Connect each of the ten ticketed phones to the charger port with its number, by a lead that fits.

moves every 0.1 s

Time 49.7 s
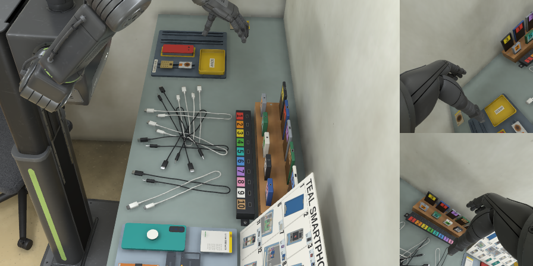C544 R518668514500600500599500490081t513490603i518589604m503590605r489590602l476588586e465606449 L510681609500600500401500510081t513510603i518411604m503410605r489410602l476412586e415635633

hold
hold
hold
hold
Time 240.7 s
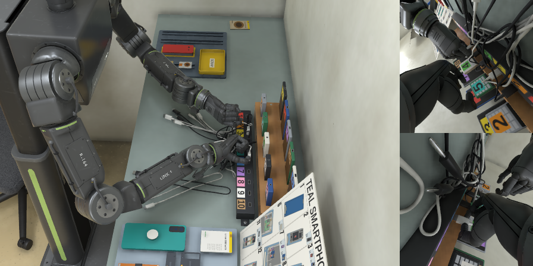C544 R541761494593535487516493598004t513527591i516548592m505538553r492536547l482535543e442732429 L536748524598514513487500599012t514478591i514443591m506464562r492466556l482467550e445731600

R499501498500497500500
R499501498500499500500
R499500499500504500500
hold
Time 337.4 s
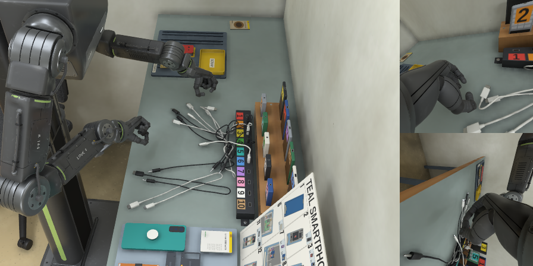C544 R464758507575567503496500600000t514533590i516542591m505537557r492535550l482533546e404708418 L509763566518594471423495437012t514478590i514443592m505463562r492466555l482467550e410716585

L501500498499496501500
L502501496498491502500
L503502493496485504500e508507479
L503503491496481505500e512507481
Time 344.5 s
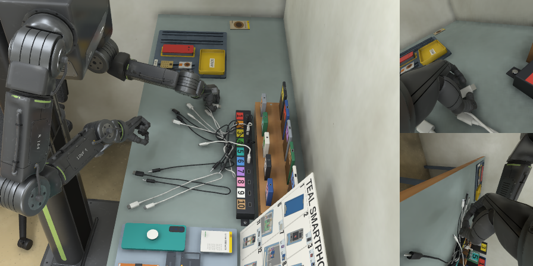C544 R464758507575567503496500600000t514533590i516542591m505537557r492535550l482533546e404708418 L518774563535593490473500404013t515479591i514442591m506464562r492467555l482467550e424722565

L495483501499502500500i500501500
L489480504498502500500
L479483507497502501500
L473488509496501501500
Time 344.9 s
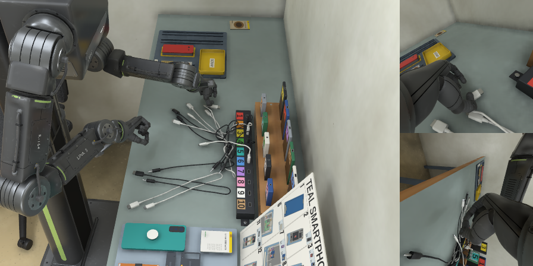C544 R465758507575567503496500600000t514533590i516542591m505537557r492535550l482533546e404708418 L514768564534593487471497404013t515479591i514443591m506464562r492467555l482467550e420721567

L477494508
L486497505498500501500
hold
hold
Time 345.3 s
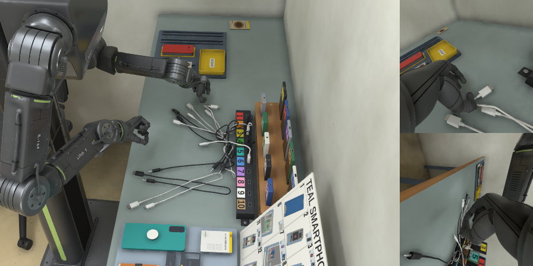C544 R464758507575567503496500600000t514533590i516542591m505537557r492535550l482533546e404708418 L509767566533593485471495405013t515479591i514443591m506464562r492467555l482467550e414720569

hold
hold
L506501494499495499500t500499499
L512502489499491499500
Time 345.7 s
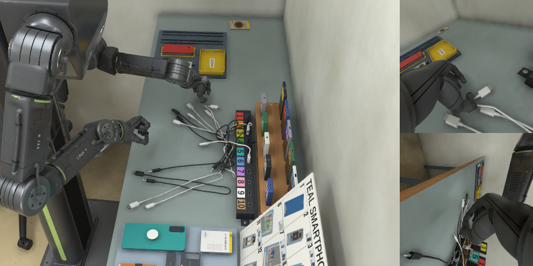C544 R464758507575567503496500600000t514533590i516542591m505537557r492535550l482533546e404708418 L510767565534593485473494404012t515478591i514443591m506464562r492467555l482467550e414720568

L515508486500489498500t500497499i501503500r500499499l500500499
L513513487500491499500t499500500i500500501r500499500l500501500e519503483
L508517491500494499500
L504517496t500501500i500499500r500500501l500500501
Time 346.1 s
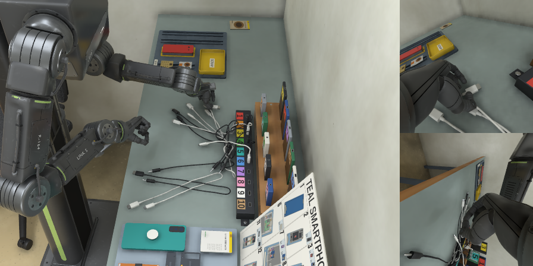C544 R465758507575567503496500600000t514533590i516542591m505537557r492535550l482533546e404708418 L514771561536593489483495402011t514478590i514443592m506464562r492466555l482468550e420721562

L501514499
L499511500
hold
hold
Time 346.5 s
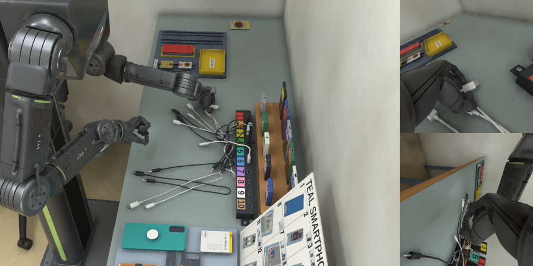C544 R464758507575567503496500600000t514533590i516542591m505537557r492535550l482533546e404708418 L514775561537592489483495402011t515478590i515444591m506464562r492466556l482467550e421721561

Lt499500501
Lt500498501i500503500
Lt499495500i500505500
hold
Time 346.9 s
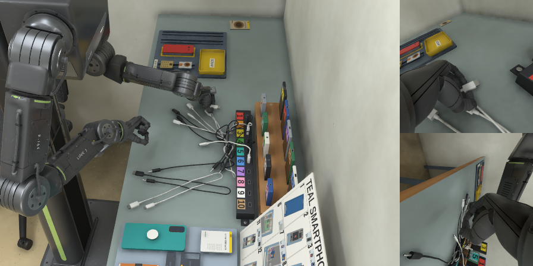C544 R464758507575567503496500600000t514533590i516542591m505537557r492535550l482533546e404708418 L514775561537592488483494402009t515477591i515446591m506464562r492466556l482467550e421721561

Lt499496500i500505501
Li500505500
Lt499498500i500501500
Lt499500499i500502499
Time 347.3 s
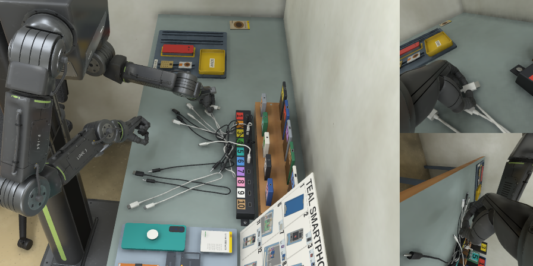C544 R464758507575567503496500600000t514533590i516542591m505537557r492535550l482533546e404708418 L514775561537592489483495402004t515474591i515450592m506464562r492466556l482467550e421721561

Lt500496498i501505498m500499498r500500498l501500498
Lt500495497i501507497m500500497
Lr500500497
Lt500494498m500500497l501500498
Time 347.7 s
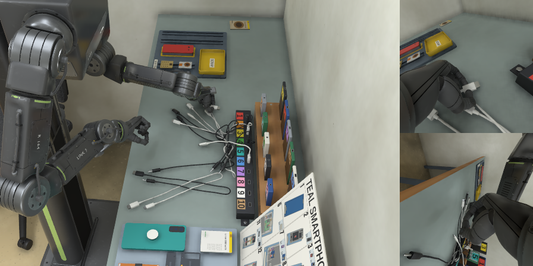C544 R464758507575567503496500600000t514533590i516542591m505537557r492535550l482533546e404708418 L514775561537592489483495402004t515474590i515451591m506464559r492466553l483467549e421721561

Lr500500498
Lm500500497r500500498l500500498
Li501506498r500500498l500500498
hold
L500499500t501491496i502509496m500500498r500500498l500500498
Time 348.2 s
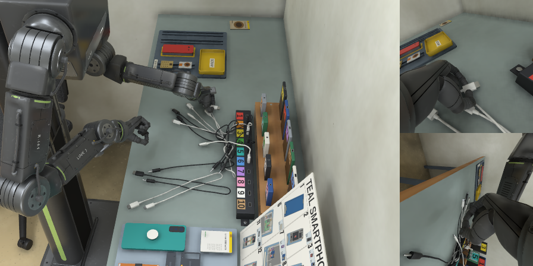C544 R464758507575567503496500600000t514533590i516542591m505537557r492535550l482533546e404708418 L514775561537592489483495402004t515474590i515451592m506464556r492466551l482467546e421721561

L500496500500501500500t501488494i503512494r500500498
L500490500500502500500t501487494m500500498l500499498
L499484499501503500500t500491496i502508496m500499498r500499498
L499481499501506500500t500493497i501506497
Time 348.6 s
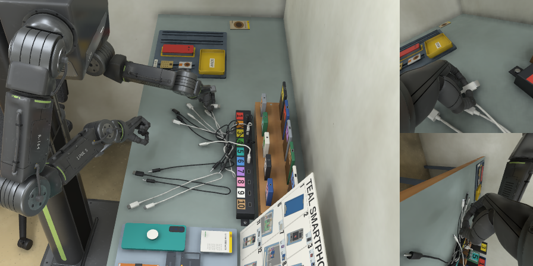C544 R465758507575567503496500600000t514533590i516542591m505537557r492535550l482533546e404708418 L514772561536592488481495402003t515474591i515452592m506463554r492466549l482466544e421721562

L499480498502510500500l500499499
L499482497502515500500r499499499
L499484496502519500500
L499487496502523501500e494497529
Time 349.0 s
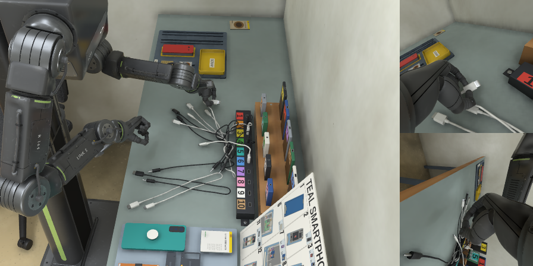C544 R464758507575567503496500600000t514533590i516542591m505537557r492535550l482533546e404708418 L514767560535593486470497405004t515474591i515452592m506463553r492465547l482465543e418721565

L499489495502525501500e496497532
L499492495503525501500e497496534
L499494495503525501500r500499500
L499494495502525501500
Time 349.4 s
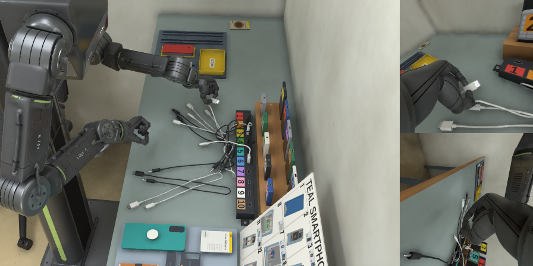C544 R464758507575567503496500600000t514533590i516542591m505537557r492535550l482533546e404708418 L514763558528594480443499418004t515474591i515452592m506463553r491465547l482465543e417720576

L499495495502525501500
L499495495502525501500
L499495495503525501500
L499496496503521501500
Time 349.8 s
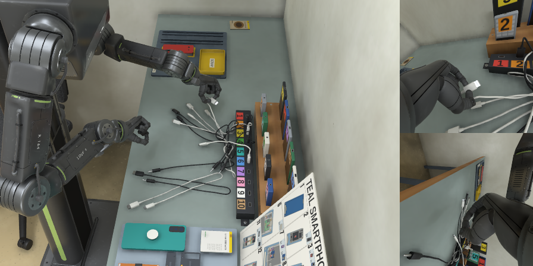C544 R464758507575567503496500600000t514533590i516542591m505537557r492535550l482533546e404708418 L513762556521595476424500435004t515474591i515452592m506463553r491464547l482465543e418718586

L500498497502514500500
L500499499
L500499500500502500500
hold
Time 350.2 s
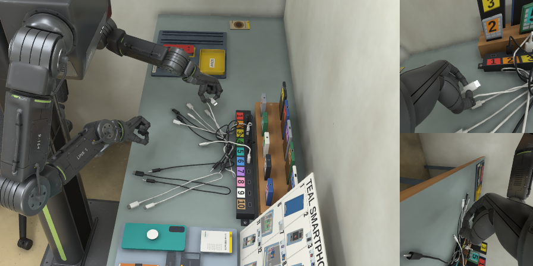C544 R464758507575567503496500600000t514533590i516542591m505537557r492535550l482533546e404708418 L513761555517595475415501447004t515474591i515452592m506463553r491464547l482465543e419716591

hold
hold
hold
hold
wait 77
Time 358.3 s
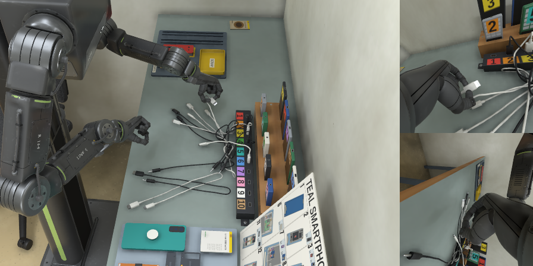C544 R464758507575567503496500600000t514533590i516542591m505537557r492535550l482533546e404708418 L513761555517595475415501447004t515474591i515452592m506463553r491464547l482465543e419716591

L500499498502508500500
L500498496504515500500e510492520
L500496495505522500500
L500496495506524500500
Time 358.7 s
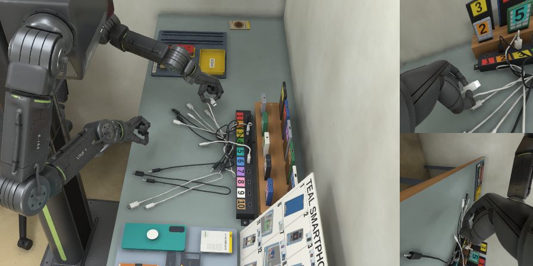C544 R464758507575567503496500600000t514533590i516542591m505537557r492535550l482533546e404708418 L513761554513596477408503462004t515474591i515452592m506463553r491464547l482465543e422714595

L500496495506524500500t500491496i501507496
L500496495507524500500t501490496i502508496
L500496495507524499500t501491496i502507496
L500496495507525499500t501493496i501506497
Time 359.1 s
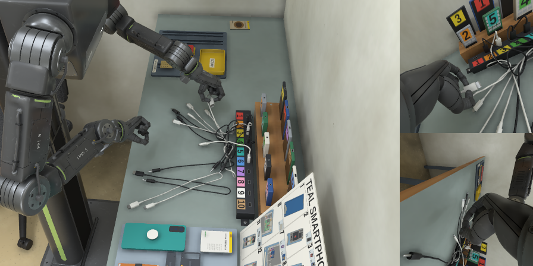C544 R464758507575567503496500600000t514533590i516542591m505537557r492535550l482533546e404708418 L513760553507598482401505489004t514474591i517452592m506463553r491464547l482465543e427710604

L501496495508524499500t501491496i500507497
L501496496508524499500t501493496i500506497
L500497496508524498500
L500497496508524498500
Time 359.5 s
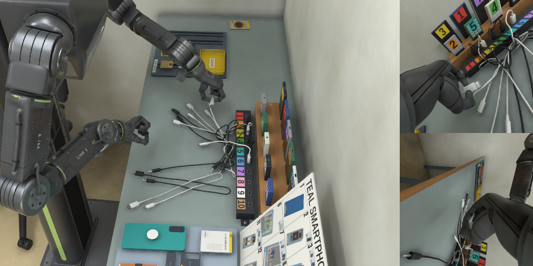C544 R465758507575567503496500600000t514533590i516542591m505537557r492535550l482533546e404708418 L514759552505599489401507513004t514474591i515452592m506463553r491464547l482465543e433706610

L500497496509524497500
L501497495509523497500
L501496495510523496500t501491496i502507497
L501496495510522495500i501507497
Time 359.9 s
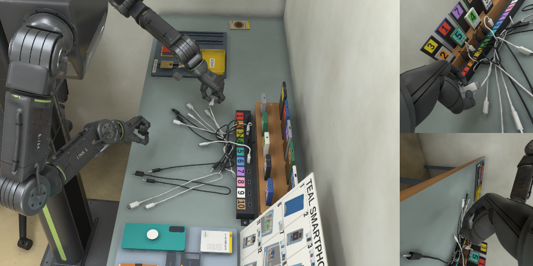C544 R465758507575567503496500600000t514533590i516542591m505537557r492535550l482533546e404708418 L514758550507600498408507540004t514474591i516452592m506463553r491464547l482465543e440701615

L502496496510522493500t501492497i501506497
L502496495510522492500
L502496496510521490500
L502497495510520489500
